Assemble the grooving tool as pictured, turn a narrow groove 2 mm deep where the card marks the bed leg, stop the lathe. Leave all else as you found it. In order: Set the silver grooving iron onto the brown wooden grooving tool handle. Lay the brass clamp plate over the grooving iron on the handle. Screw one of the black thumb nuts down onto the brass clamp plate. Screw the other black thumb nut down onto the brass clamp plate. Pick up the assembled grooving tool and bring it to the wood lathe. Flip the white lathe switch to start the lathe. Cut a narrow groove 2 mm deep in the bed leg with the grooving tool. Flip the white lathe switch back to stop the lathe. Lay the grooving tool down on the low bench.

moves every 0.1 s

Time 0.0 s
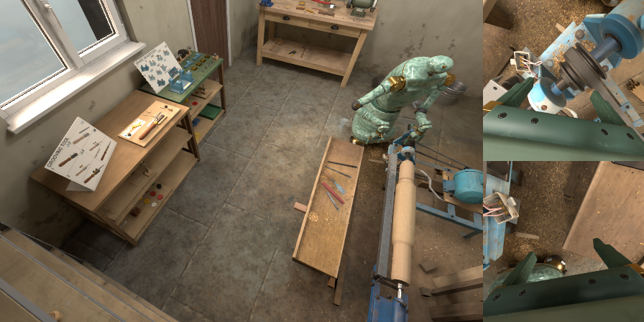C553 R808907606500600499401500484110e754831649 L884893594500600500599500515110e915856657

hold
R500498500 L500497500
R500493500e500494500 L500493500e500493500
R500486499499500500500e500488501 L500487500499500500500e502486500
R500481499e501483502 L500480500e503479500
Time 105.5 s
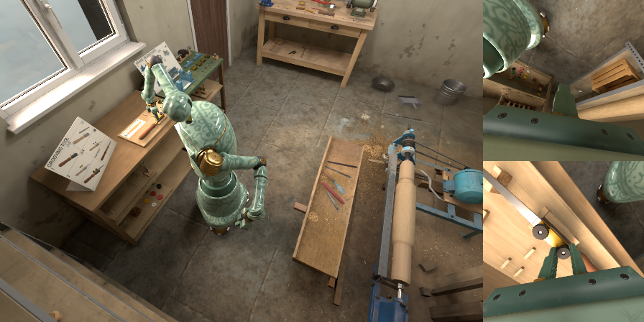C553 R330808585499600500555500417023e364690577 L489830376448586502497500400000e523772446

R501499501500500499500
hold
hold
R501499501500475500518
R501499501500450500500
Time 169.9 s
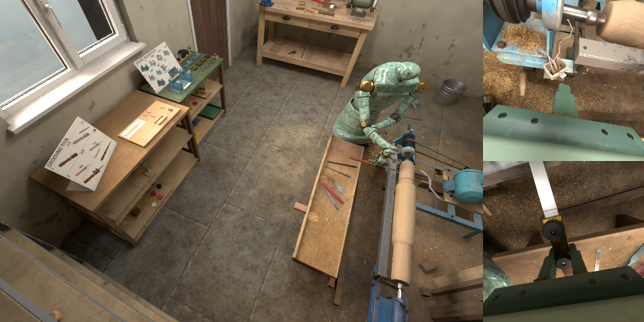C553 R792909544488599506457500410024e763843603 L824906592560572464449500414000e855864647

L500495501
hold
hold
hold
hold
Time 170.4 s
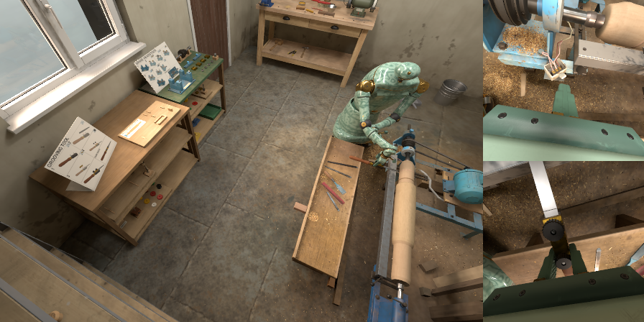C553 R792909544488599506457500410024e763843603 L824906592560571464449500414000e855864648

L499499501
L498498501
hold
hold
hold
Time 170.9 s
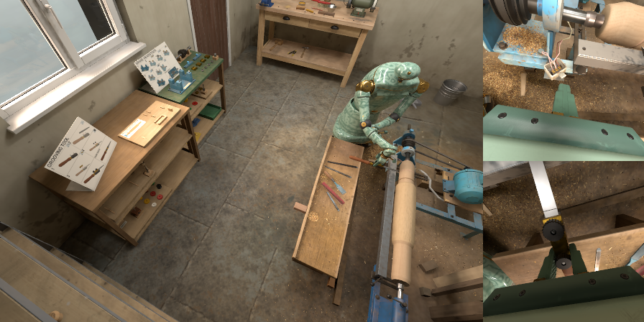C553 R792909544488599506457500410024e763843603 L824905593560571464449500414000e854864648

hold
hold
hold
hold
hold
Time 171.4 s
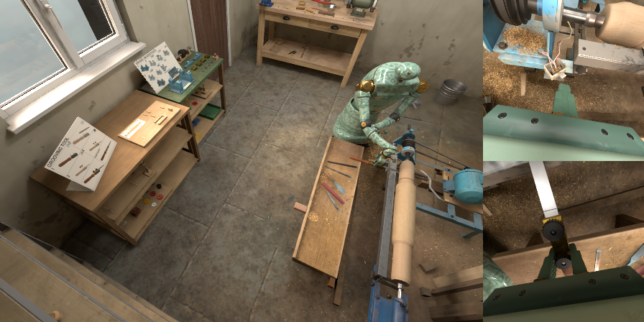C553 R792909544488599506457500410024e763843603 L824905593560571464449500414000e854864648

hold
hold
hold
hold
hold
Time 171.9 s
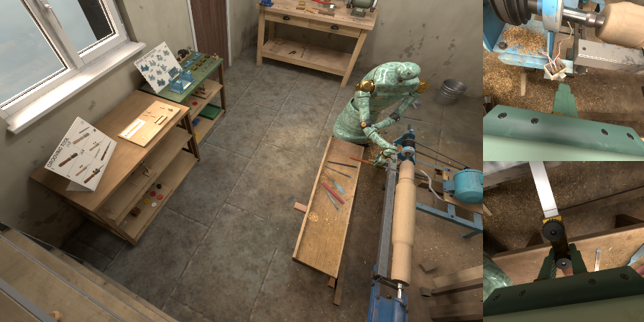C553 R792909544488599506457500410024e763843603 L824905593560571464449500414000e854864648

hold
hold
hold
hold
hold
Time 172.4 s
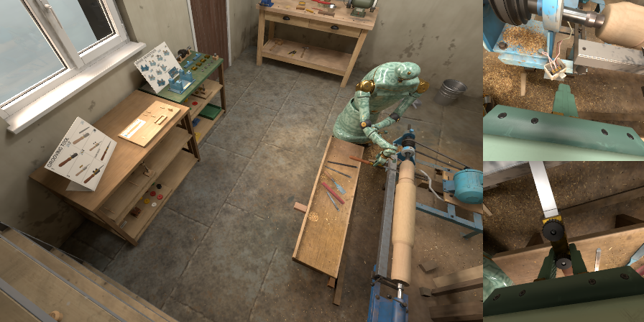C553 R792909544488599506457500410024e763843603 L824905593560571464449500414000e854864648

hold
hold
hold
hold
hold
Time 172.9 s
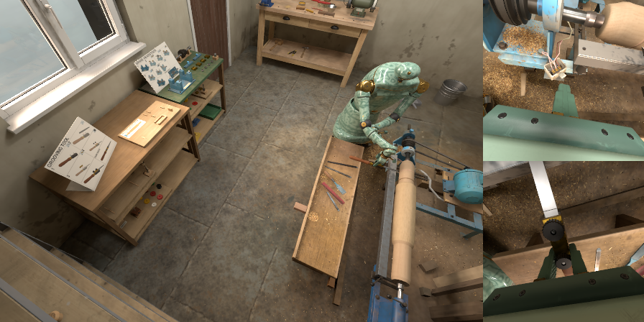C553 R792909544488599506457500410024e763843603 L824905593560571464449500414000e854864648

hold
hold
hold
hold
hold
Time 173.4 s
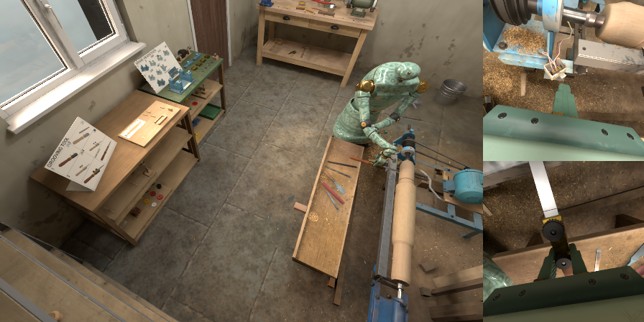C553 R792909544488599506457500410024e763843603 L824905593560571464449500414000e854864648

hold
hold
hold
hold
hold
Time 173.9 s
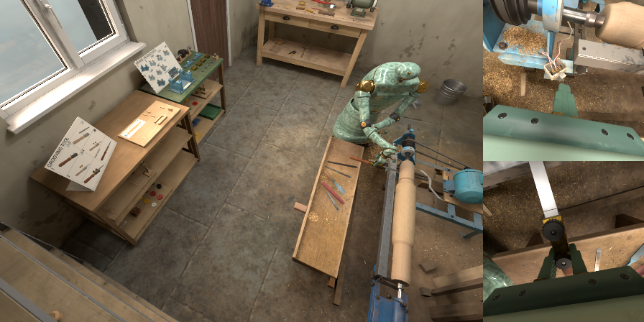C553 R792909544488599506457500410024e763843603 L824905593560571464449500414000e854864648

hold
hold
hold
hold
hold
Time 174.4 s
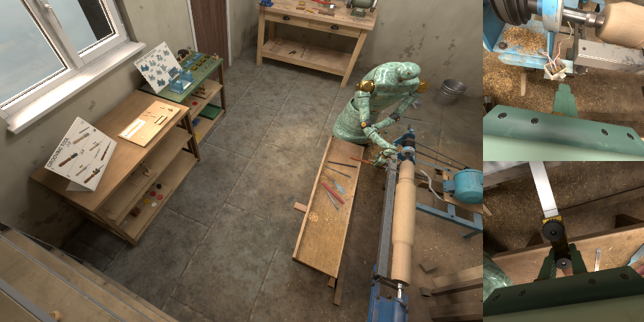C553 R792909544488599506457500410024e763843603 L824905593560571464449500414000e854864648

hold
hold
hold
hold
hold
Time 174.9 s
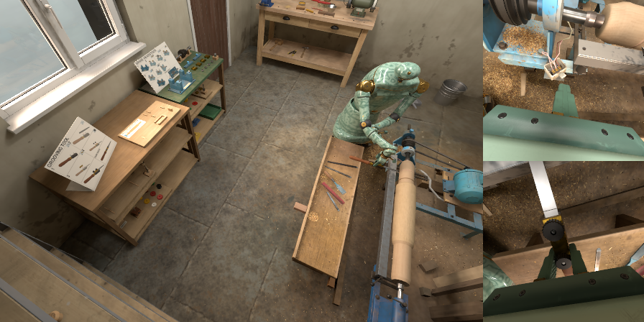C553 R792909544488599506457500410024e763843603 L824905593560571464449500414000e854864648

hold
hold
hold
hold
hold
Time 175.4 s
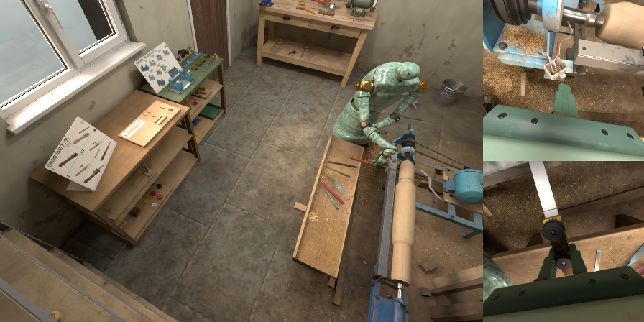C553 R792909544488599506457500410024e763843603 L824905593560571464449500414000e854864648

hold
hold
hold
hold
hold
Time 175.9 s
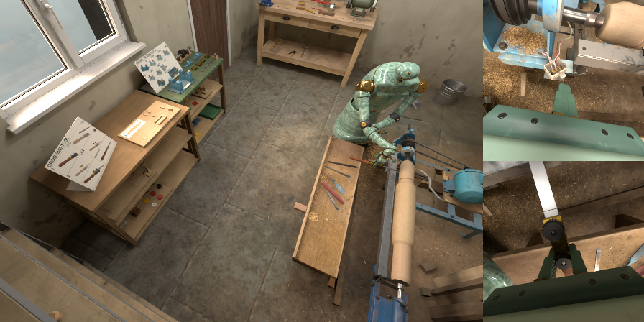C553 R792909544488599506457500410024e763843603 L824905593560571464449500414000e854864648

hold
hold
hold
hold
hold
